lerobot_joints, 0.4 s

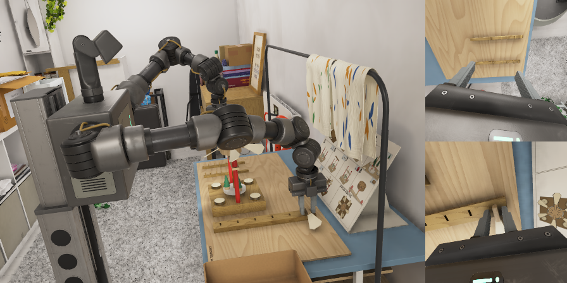R joints 95 -3 -132 42 -57 35 -125, 684 -113 782, 2 9 -100, 100 -1 2, 25. L joints 132 46 -136 116 -66 20 46, 467 367 931, 0 0 -100, -96 28 0, 88. Torso joints 631. Base. Camera 349 -1137 1407, 5 95 -32, 99 -8 -11
{"right_j1.pos": 94.7, "right_j2.pos": -2.6, "right_j3.pos": -131.6, "right_j4.pos": 42.4, "right_j5.pos": -56.7, "right_j6.pos": 35.3, "right_j7.pos": -124.9, "right_grip.pos": 23, "left_j1.pos": 132.5, "left_j2.pos": 45.5, "left_j3.pos": -135.7, "left_j4.pos": 115.7, "left_j5.pos": -66.3, "left_j6.pos": 20.2, "left_j7.pos": 46.4, "left_grip.pos": 80, "t1.pos": 631.3, "forward.pos": 0.0, "left.pos": 0.0, "turn_left.pos": 0.0}

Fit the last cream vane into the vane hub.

{"right_j1.pos": 94.7, "right_j2.pos": -2.6, "right_j3.pos": -131.7, "right_j4.pos": 42.2, "right_j5.pos": -56.7, "right_j6.pos": 35.4, "right_j7.pos": -124.9, "right_grip.pos": 0, "left_j1.pos": 132.5, "left_j2.pos": 45.5, "left_j3.pos": -135.7, "left_j4.pos": 115.7, "left_j5.pos": -66.3, "left_j6.pos": 20.2, "left_j7.pos": 46.4, "left_grip.pos": 80, "t1.pos": 631.3, "forward.pos": 0.0, "left.pos": 0.0, "turn_left.pos": 0.0}
